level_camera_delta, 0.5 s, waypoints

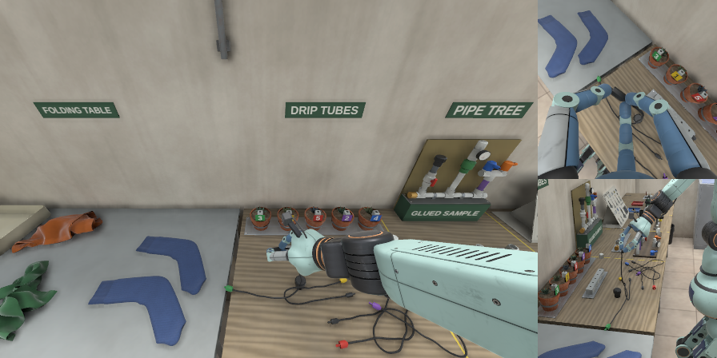R 36 439 314, -46 68 57, 87 22 45, 18, tips 0 -34 147, 5 2 147, -11 3 147. Base. Camera 1550, 0 57 82, 100 0 0

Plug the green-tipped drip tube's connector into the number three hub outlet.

R587509514513499459496t500502499i491496496m506501498 B500500500
